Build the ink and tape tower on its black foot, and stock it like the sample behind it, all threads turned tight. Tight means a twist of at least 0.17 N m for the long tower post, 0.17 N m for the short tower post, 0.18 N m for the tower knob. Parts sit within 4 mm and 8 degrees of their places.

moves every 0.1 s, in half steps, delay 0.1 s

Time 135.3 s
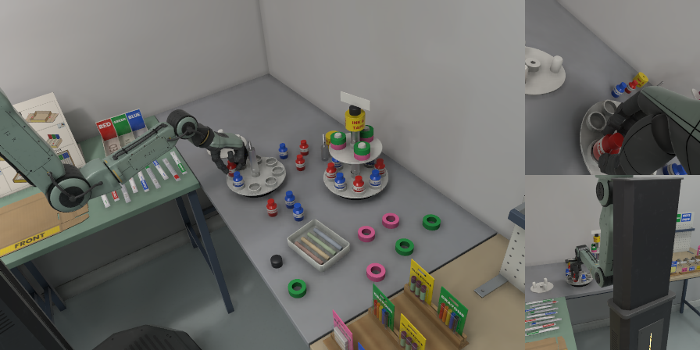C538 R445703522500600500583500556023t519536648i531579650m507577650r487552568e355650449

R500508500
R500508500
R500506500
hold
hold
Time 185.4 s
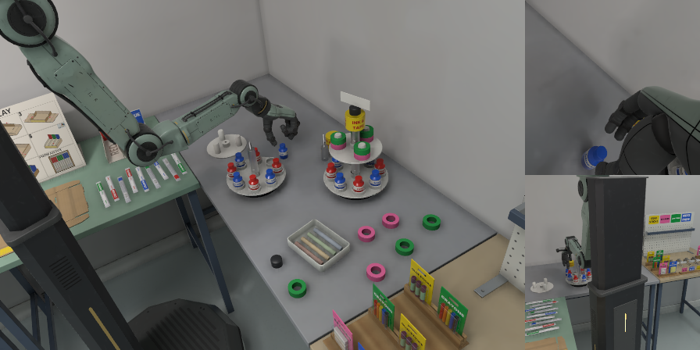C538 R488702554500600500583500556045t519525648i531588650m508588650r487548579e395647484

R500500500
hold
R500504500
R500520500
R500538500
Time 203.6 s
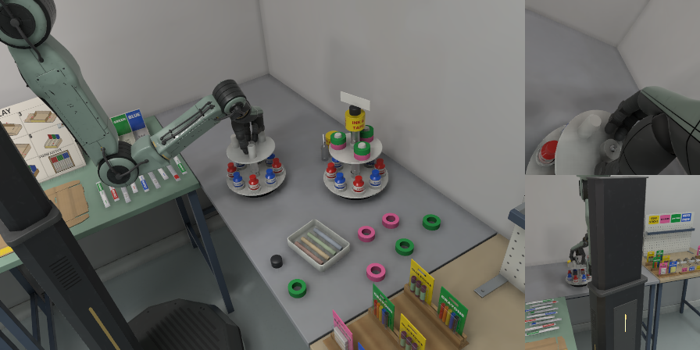C538 R463681522500600500523500597048t520522648i531589650m508589649r487549575e383651469

R525438479500510500500t500499500i500502500
R547450458500522500500r500500501
R564478442500530500500
R569504434499534502500
R572518434499536502500
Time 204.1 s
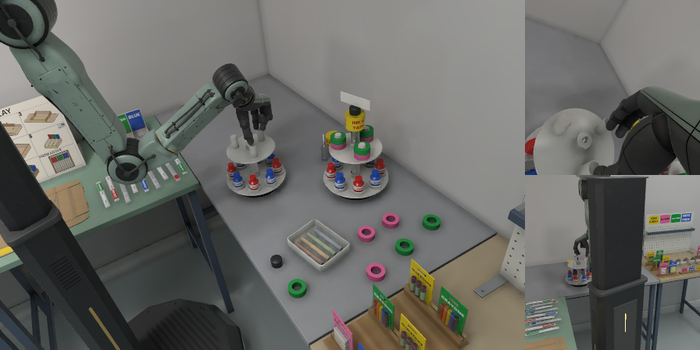C538 R472669514500600500537500593056t520519648i531594650m508593650r487548579e390650470

R570524437500536500500
R570532437498536499500
R570534437498536499500
R568534436500536497500
R567536437500536497500
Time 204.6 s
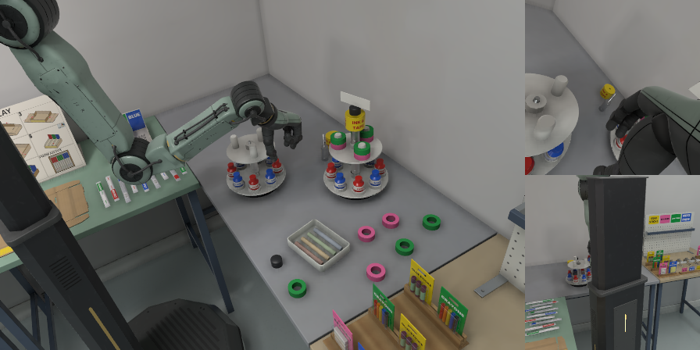C538 R493676495499600501568500573056t520519648i531594650m508593650r487548579e397648466

R569538438497536498500
R569540438497534498500
R566540439498534499500
R566540439500536497500
R566542439500536497500
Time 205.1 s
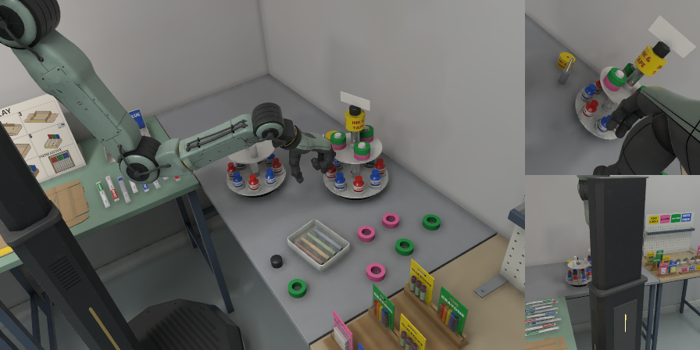C538 R510686479499600501587501550056t520519648i531594650m508593650r487548579e403647464

R566542439498536499500
R568542440497536498500
R568544440497536498500
R565544441498536499500
R564544442498536499500
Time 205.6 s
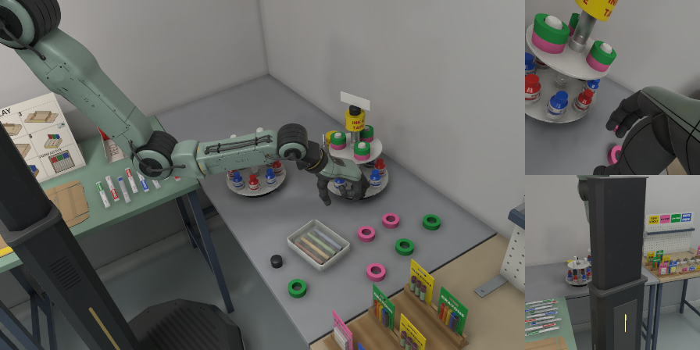C538 R528697462499600501598501518056t520519648i531594650m508593650r487548579e415642461

R557542448498532496500
R545536458498526496500
R526522477497516498500
hold
hold
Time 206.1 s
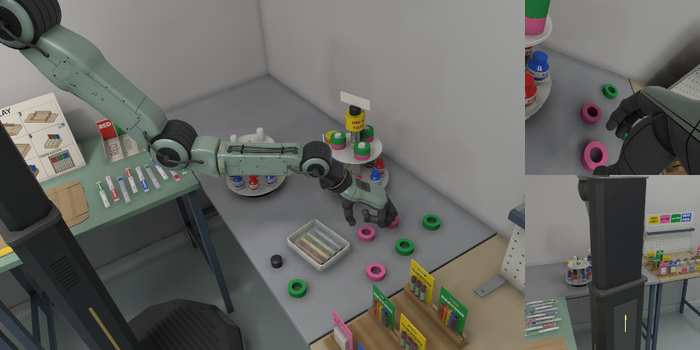C538 R542707450499600500600501492056t520519648i531594650m508593650r487548579e428634458

hold
hold
R500502500
R499512502
R496528502
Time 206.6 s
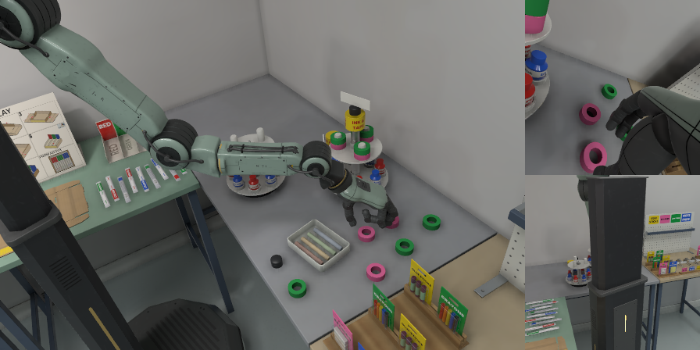C538 R542707450500600500600500492056t520519648i531594650m508593650r487548579e427634458

R496536502
R499536502
R500532500
R500526500
R498518499
